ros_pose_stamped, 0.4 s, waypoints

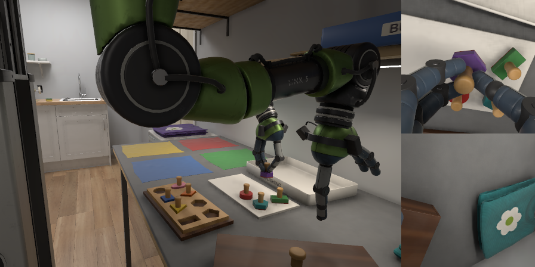R 482 -221 947, 48 0 -88, 88 0 48, 126, tips 0 -75 146, 12 74 147, -12 74 147. L 531 63 895, 0 0 -100, 13 -99 0, 3, tips 0 11 144, 12 -11 146, -12 -7 146. Base. Camera 26 -508 1147, 43 88 -20, 90 -43 1
right_pose: {position: {x: 0.4821, y: -0.2213, z: 0.9467}, orientation: {x: 0.685, y: 0.685, z: 0.174, w: 0.174}}
right_gripper: {position: 0.1261}
right_thumb: {thumb_x: 0.0000, thumb_y: -0.0748, thumb_z: 0.1456}
right_index: {index_x: 0.0115, index_y: 0.0736, index_z: 0.1467}
right_middle: {middle_x: -0.0115, middle_y: 0.0736, middle_z: 0.1467}
left_pose: {position: {x: 0.5309, y: 0.0627, z: 0.8955}, orientation: {x: 0.998, y: 0.065, z: 0.002, w: 0.000}}
left_gripper: {position: 0.0030}
left_thumb: {thumb_x: 0.0000, thumb_y: 0.0109, thumb_z: 0.1442}
left_index: {index_x: 0.0115, index_y: -0.0110, index_z: 0.1462}
left_middle: {middle_x: -0.0115, middle_y: -0.0074, middle_z: 0.1457}
base: {forward: 0.0000, left: 0.0000, turn_left: 0.000}

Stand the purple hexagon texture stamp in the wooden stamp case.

right_pose: {position: {x: 0.4819, y: -0.2211, z: 0.9469}, orientation: {x: 0.685, y: 0.685, z: 0.174, w: 0.175}}
left_pose: {position: {x: 0.3712, y: 0.0624, z: 0.9045}, orientation: {x: 0.999, y: -0.029, z: 0.007, w: -0.019}}
left_gripper: {position: 0.0000}
left_thumb: {thumb_x: 0.0000, thumb_y: 0.0030, thumb_z: 0.1406}
left_index: {index_x: 0.0115, index_y: -0.0026, index_z: 0.1426}
left_middle: {middle_x: -0.0115, middle_y: -0.0024, middle_z: 0.1437}
